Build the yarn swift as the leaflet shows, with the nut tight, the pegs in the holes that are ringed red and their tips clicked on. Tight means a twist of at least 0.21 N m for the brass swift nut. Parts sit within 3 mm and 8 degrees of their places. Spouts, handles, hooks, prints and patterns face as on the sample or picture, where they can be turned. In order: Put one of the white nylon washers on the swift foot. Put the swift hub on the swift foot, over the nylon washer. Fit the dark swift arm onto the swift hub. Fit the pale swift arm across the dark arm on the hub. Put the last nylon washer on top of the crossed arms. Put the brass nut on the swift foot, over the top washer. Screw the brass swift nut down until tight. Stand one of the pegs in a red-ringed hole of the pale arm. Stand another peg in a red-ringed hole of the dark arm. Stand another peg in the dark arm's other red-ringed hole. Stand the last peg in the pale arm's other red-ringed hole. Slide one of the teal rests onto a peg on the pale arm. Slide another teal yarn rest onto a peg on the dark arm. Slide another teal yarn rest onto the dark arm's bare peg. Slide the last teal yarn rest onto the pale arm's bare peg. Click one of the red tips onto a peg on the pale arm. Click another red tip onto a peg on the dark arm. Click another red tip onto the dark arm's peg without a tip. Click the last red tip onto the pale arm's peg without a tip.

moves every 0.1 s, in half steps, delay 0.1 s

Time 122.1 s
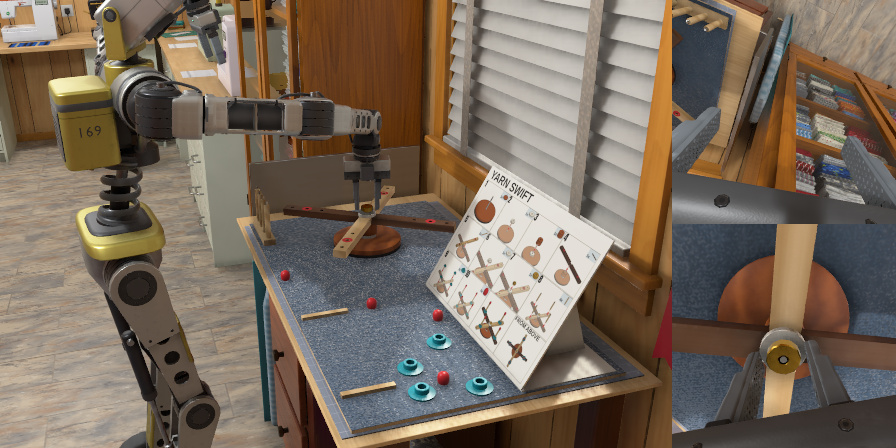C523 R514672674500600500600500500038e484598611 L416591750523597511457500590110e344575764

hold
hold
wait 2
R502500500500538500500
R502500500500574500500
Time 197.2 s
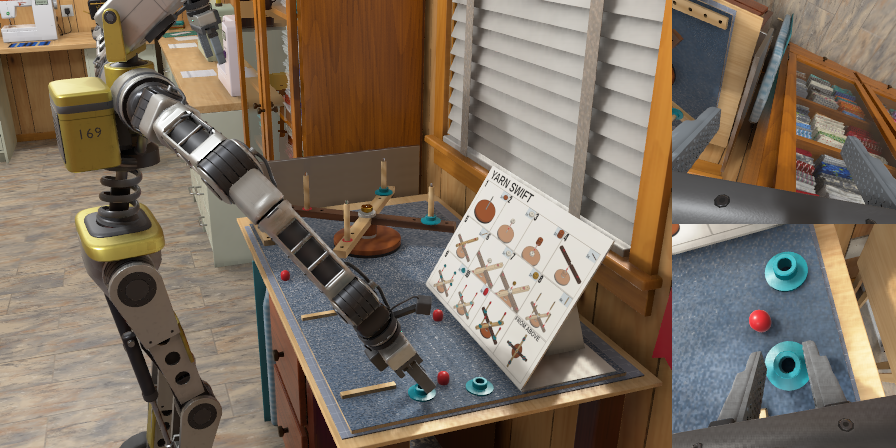C523 R532691516555582516528500404034e454598532 L416591750523597511457500591110e344575764

hold
hold
R500500500500500500466
hold
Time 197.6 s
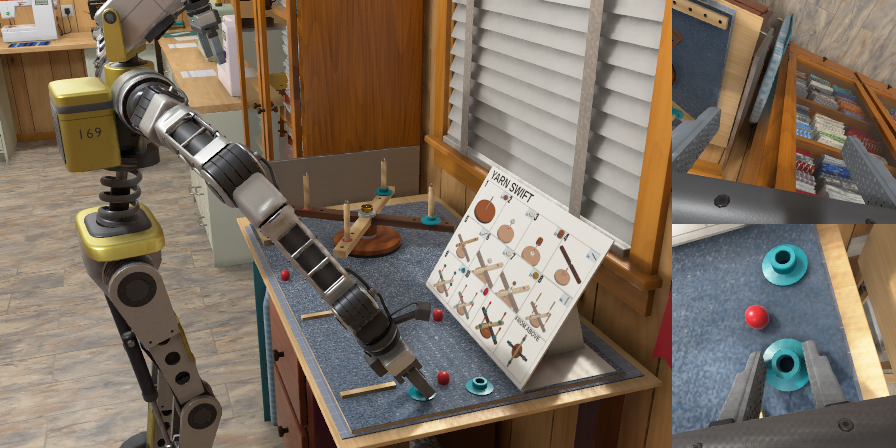C523 R532693516555582516528500404034e455600533 L416591750523597511457500590110e344575764

hold
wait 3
R498480504
R495460512
R485454531
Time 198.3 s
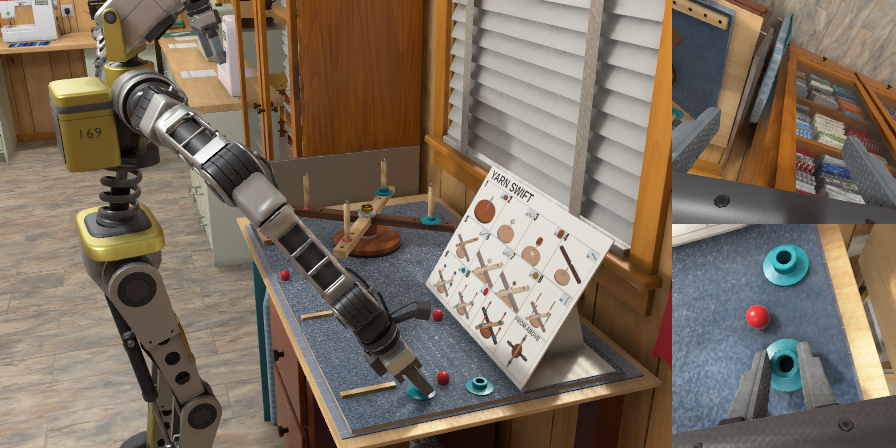C523 R532692516555582517529500404025e454599532 L416591750523597511457500590110e344575764

R478460555
R475468571
R473474577
R471478579
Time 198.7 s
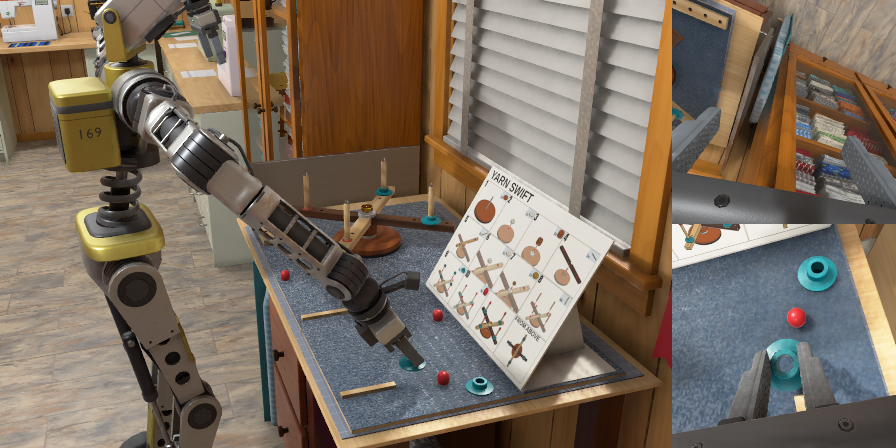C523 R528683526555582516528500404025e443591525 L416591750523597511457500590110e344575764

R471480575500498500500
R473482571
R473484573
R473484575
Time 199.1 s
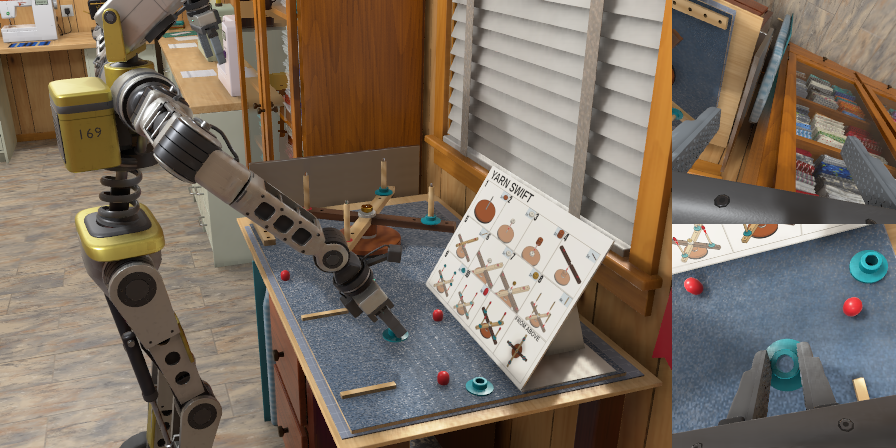C523 R522678543555582517529500404025e439586523 L416591750523597511457500590110e344575764

R471482577
R468478585500500500500
R466476592
R464476596500498500500
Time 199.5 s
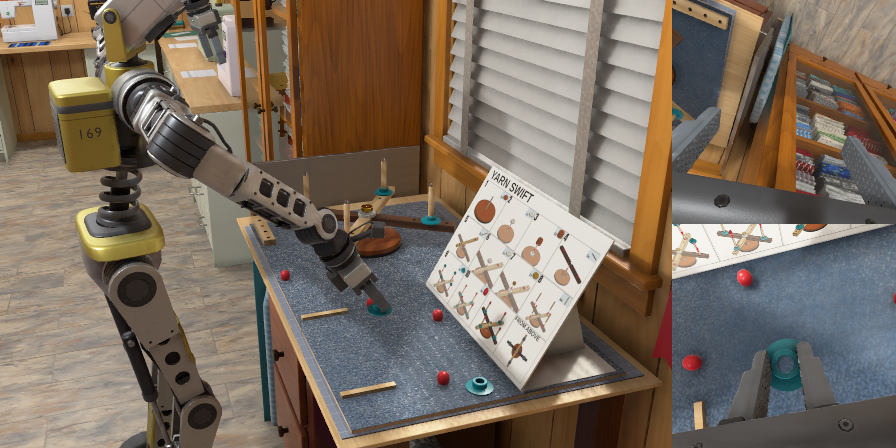C523 R515674560555582517530500404025e436584523 L416591750523597511457500590110e344575764

R464476598
R464476598
R464476598
R464476598
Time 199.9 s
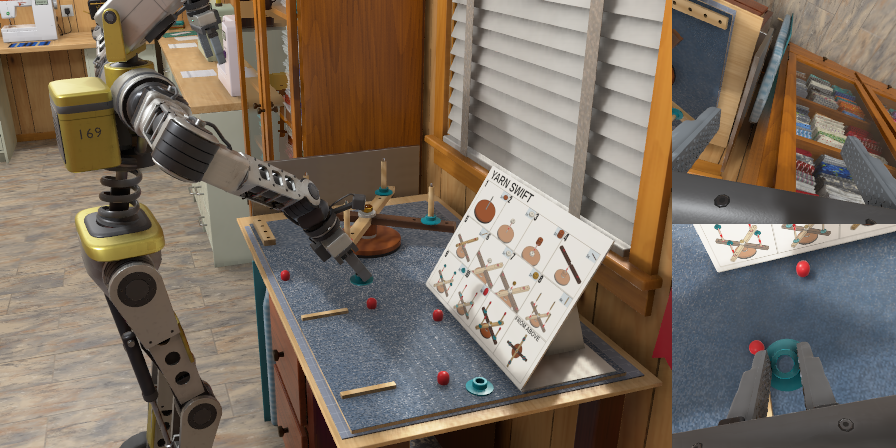C523 R508669581555582517530500405025e439586524 L416591750523597511457500590110e344575764

R464476598
R464478598
R464476598
R462476598e576536555
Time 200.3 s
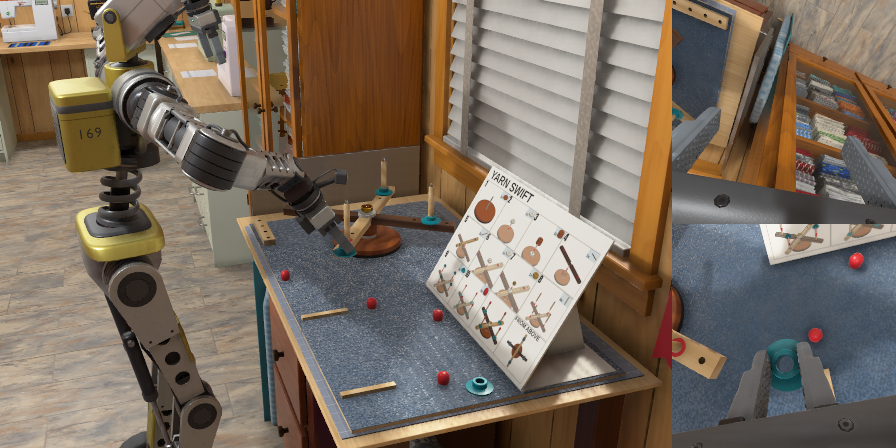C523 R500663602555582517530500405025e450593529 L416591750523597511457500590110e344575764

R462476598500498500500e581532567
R464476598e583528581
R464476598
R464476598
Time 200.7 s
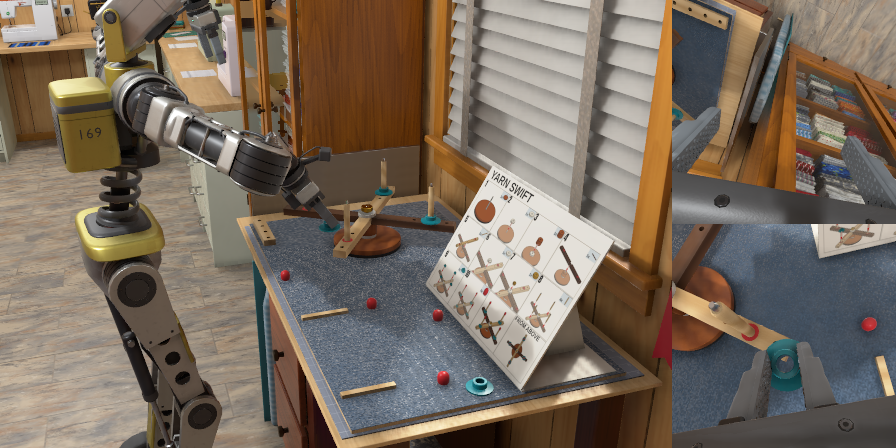C523 R492658624555582518531500405025e467600543 L416591750523597511457500590110e344575764

R462478598
R462476598e553520624
R464474598e541510628
R464476598e529504629
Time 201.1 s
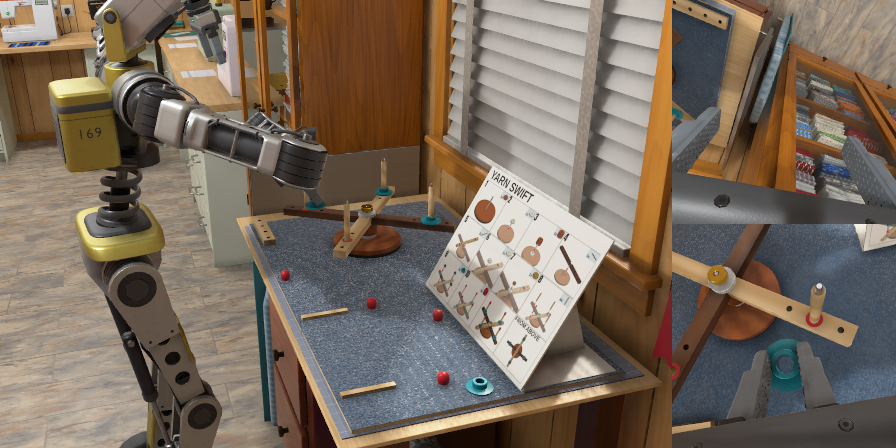C523 R484653645555582517531500405025e481606569 L416591750523597511457500590110e344575764

R462476598e521480629
R460476600e515452627
R462476598e503446620
R466478592e492452604
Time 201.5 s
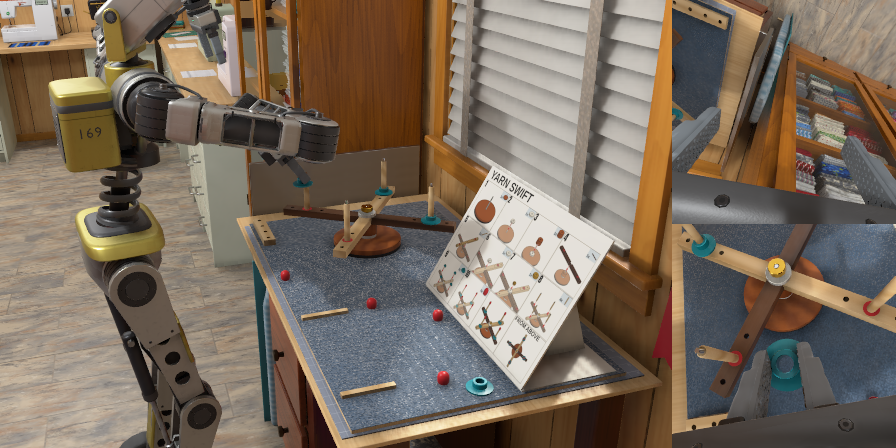C523 R476647666555582517531499405025e486601597 L416591750523597511457500590110e344575764

R469482579e486460587
R478498555e488482555
R489512528
R496512510
